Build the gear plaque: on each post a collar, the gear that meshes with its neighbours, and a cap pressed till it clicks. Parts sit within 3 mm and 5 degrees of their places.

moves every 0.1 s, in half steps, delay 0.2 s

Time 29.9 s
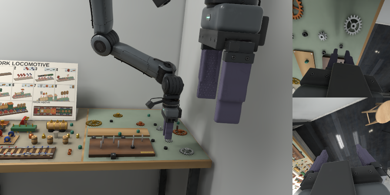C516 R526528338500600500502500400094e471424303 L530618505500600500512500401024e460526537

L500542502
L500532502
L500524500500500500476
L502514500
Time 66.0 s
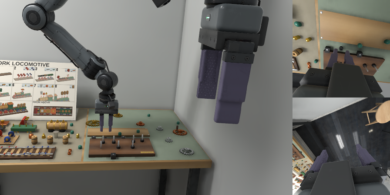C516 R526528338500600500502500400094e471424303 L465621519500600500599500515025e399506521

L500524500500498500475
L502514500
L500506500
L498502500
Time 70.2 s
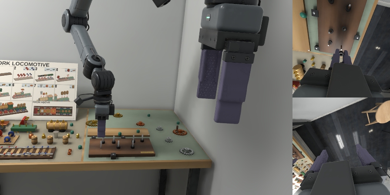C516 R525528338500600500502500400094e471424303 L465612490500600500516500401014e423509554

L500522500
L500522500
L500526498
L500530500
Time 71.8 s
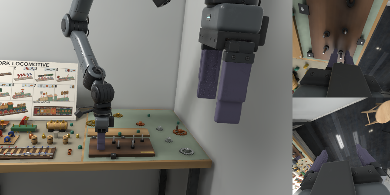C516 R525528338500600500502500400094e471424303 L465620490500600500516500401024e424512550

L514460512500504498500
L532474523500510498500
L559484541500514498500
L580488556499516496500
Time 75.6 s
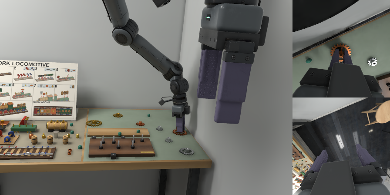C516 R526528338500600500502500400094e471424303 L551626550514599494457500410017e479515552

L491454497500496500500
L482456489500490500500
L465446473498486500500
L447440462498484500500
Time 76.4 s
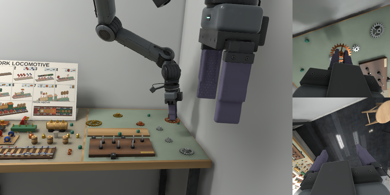C516 R526528338500600500502500400094e471424303 L535608539515599496472500404017e455512561

L415502441500482500500
L415500439500482500500e437490496
L415500439500484500500
L418500443500484500500
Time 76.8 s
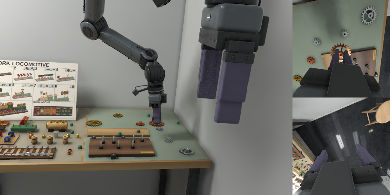C516 R525528338500600500502500400094e471424303 L516608526515599498485500401017e440511560

L415500439500484500500
L415500439500484500500
L415500441500484500500
L417500441500484500500
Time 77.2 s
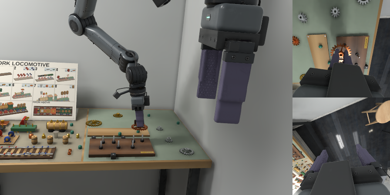C516 R525528338500600500502500400094e471424303 L497608513515599500497500400017e427507559

L417500441500482500500
L417502441500482500500
L418506445500484500500
L426510447500484500500
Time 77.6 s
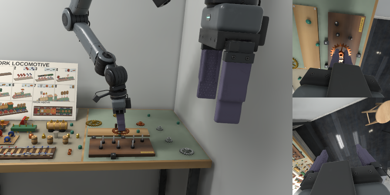C516 R525528338500600500502500400094e471424303 L479608499514599501510500401017e421506557

L445510462500486500500
L468508477500488500500
L487504492e501506492
hold
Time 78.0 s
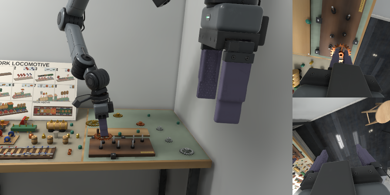C516 R525528338500600500502500400094e471424303 L466610491514599503521500402017e418508552

L502500502
hold
L500502500
L500510500
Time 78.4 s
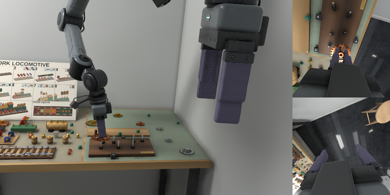C516 R525528338500600500502500400094e471424303 L466611491514599503522500402017e419508552

L502518500
L502518500502498500500
L500518500
L498520500500500500500
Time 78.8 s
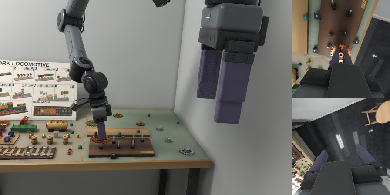C516 R526528338500600500502500400094e471424303 L466614490514599504522500403017e419509550

L500522500
L500520500
L500514500
L500510500
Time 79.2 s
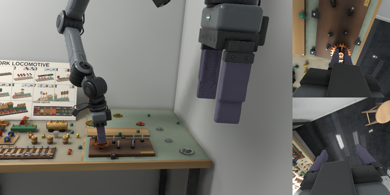C516 R526528338500600500502500400094e471424303 L466618490514599504522500402017e419511548

L500508500500500500510
hold
hold
hold
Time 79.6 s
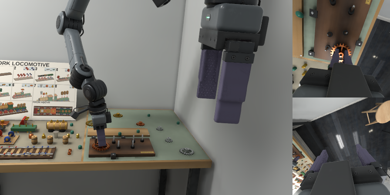C516 R526528338500600500502500400094e471424303 L466620491514599504522500402026e419511547

hold
hold
L500480500
L502460502
L512462514
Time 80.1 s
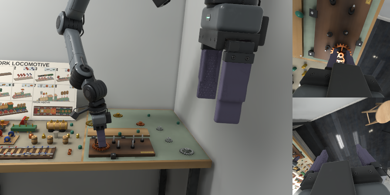C516 R526528338500600500502500400094e471424303 L466618490514599504522500402027e419511548

L525474530498502502500
L547482551499502504500
L564488569
L571494575499502504500e507488519
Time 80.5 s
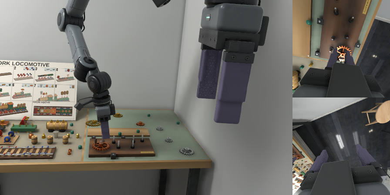C516 R525528338500600500502500400094e471424303 L474612499513599503521500402027e419507554

L570498578499502506500e510498509
L572500579499502504500
L570500578499502504500
L570500578499502506500
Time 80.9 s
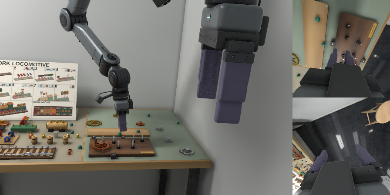C516 R526528338500600500502500400094e471424303 L488611514510599502520500402027e421506556

L572500577499502506500
L571500575499502504500
L570500578499502504500e564522506
L570500578499502506500e573518510
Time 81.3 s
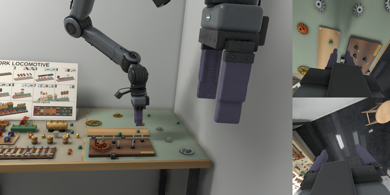C516 R526528338500600500502500400094e471424303 L504611531507600502519500402027e429512554

L572500577499502506500
L569506574499502504500
L564512569499502504500
L547512551499502504500
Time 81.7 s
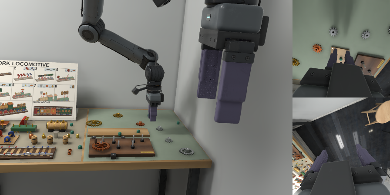C516 R526528338500600500502500400094e471424303 L521612550502600500517500401027e446515556

L527510530501502504500
L508508513
L503502504
hold
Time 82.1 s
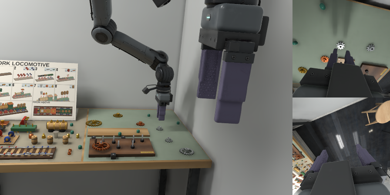C516 R526528338500600500502500400094e471424303 L526614556500600500516500401027e456515557

hold
L500522502
L500542502
L500544500
L500538500
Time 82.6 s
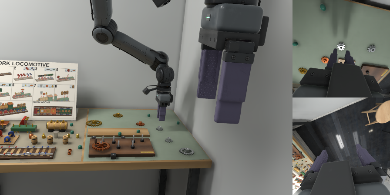C516 R526528338500600500502500400094e471424303 L526617556500600500516500401027e457516556

L500530500
L500522498500500498473
L500512500
L498506500
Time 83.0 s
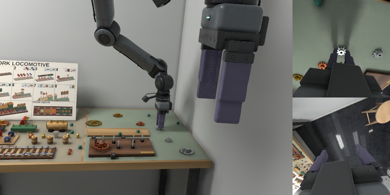C516 R526528338500600500502500400094e471424303 L526626556500600500516500401027e459517554

hold
hold
hold
hold
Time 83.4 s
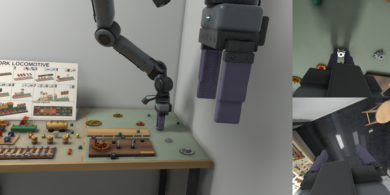C516 R526528338500600500502500400094e471424303 L526626556501600500516500401017e459518554

hold
L500480500
L500460500
L493454497500504502500
L484456486500508502500
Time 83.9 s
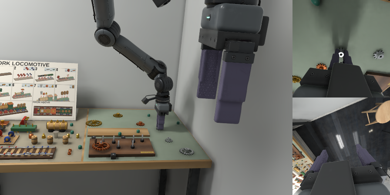C516 R526528338500600500502500400094e471424303 L526623556501600500516500401017e457517555

L469446471500510500500
L450440457500512500500
L436462446498514500500
L426488435498516500500
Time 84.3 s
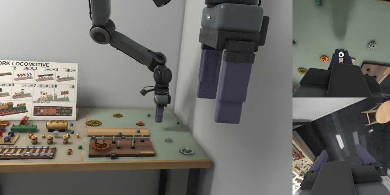C516 R526528338500600500502500400094e471424303 L519610550501600501509501400017e448514558

L422500430500514502500
L422502430500514500500
L424502431500514500500
L422500432500514500500
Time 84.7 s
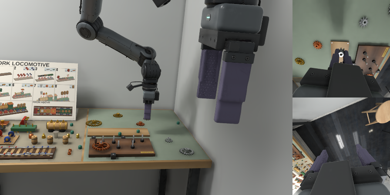C516 R526528338500600500502500400094e471424303 L505608537500600500499500400017e434511558

L424500430498514500500
L424500431498514500500
L424500431500514500500
L424502431500514500500
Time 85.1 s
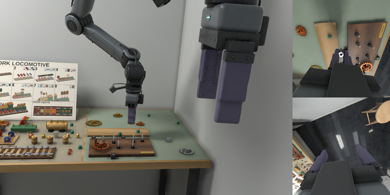C516 R526528338500600500502500400094e471424303 L485609520500600500487500401017e424506558

L424506433500514500500
L431510438500514500500
L450510456500512498500
L471508474500510498500
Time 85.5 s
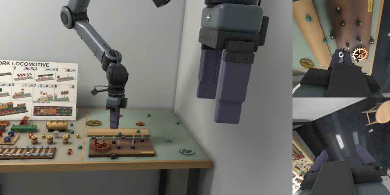C516 R526528338500600500502500400094e471424303 L471610507499600500477500403017e421502560

L486504490
L495502497
hold
hold
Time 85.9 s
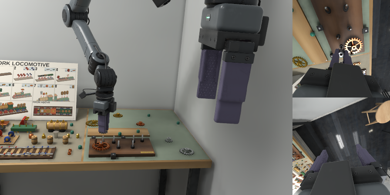C516 R525528338500600500502500400094e471424303 L465611502500600500472500404017e422502561

L502510500
L502518500
L502520498
L500520500
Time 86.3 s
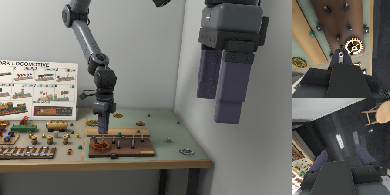C516 R526528338500600500502500400094e471424303 L465613502500600500472500404017e422503560

L500520500
L502522500
L500520500
L500516500
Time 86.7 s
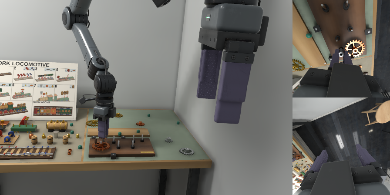C516 R525528338500600500502500400094e471424303 L465618502500600500472500404017e423505558

L502510500
L502506500500500500510
L502504500
hold
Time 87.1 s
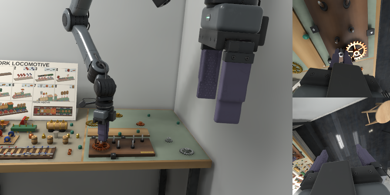C516 R525528338500600500502500400094e471424303 L465621502500600500472500404017e423507557

hold
hold
hold
hold
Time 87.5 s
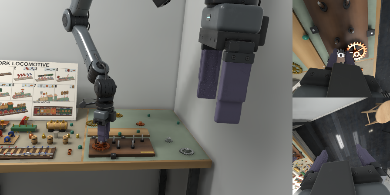C516 R526528338500600500502500400094e471424303 L465621502500600500472500404027e423507556

hold
L498492500
L498482500
L500474502
L504470499
L518472501e504494510
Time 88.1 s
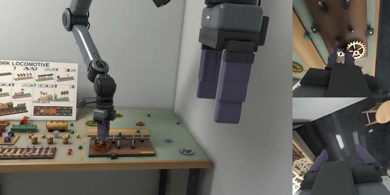C516 R526528338500600500502500400094e471424303 L465617502500600500472500404027e422505558

L536478500e508506499
L567482501500498500500e509522480
L591488497e514540459
L603494499e521550446
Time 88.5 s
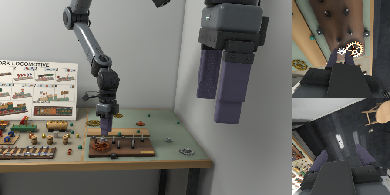C516 R526528338500600500502500400094e471424303 L471613502500600500472500404027e423506558

L603498499e532554438
L601500500e542554436
L601500500e552550437
L602500501e561546441
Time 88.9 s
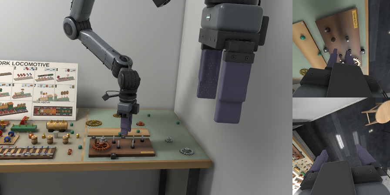C516 R525528338500600500502500400094e471424303 L493611502500600500472500404027e430518545

L604498501e572540446
L603498499e579532450
L601500500e584522458
L601500500e588516467
